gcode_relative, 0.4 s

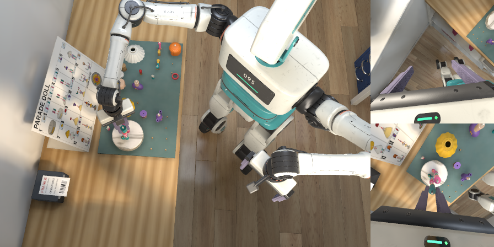R 537 -257 180, 3 10 -99, -96 29 0, 22. L 357 258 403, 0 0 -100, 0 -100 0, 128. Base. Camera 663 206 1436, -24 -23 -94, -73 69 2

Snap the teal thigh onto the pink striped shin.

T1 G91 G1 X2.7 Y-3.8 Z-16.5 A0.0 B0.0 C0.0 S0.3
